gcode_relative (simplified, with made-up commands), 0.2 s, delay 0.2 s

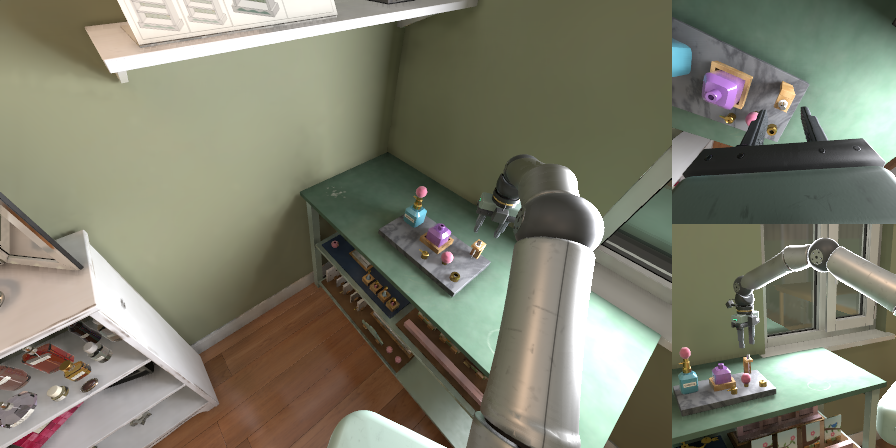R 723 -14 163, 0 0 -100, 0 -100 0, 47. Base. Camera 6 182 795, 64 27 -72, 39 -92 0

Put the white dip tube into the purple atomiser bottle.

G91 G1 X-2.7 Y1.0 Z-17.2 A0.0 B0.0 C0.0 S25.9
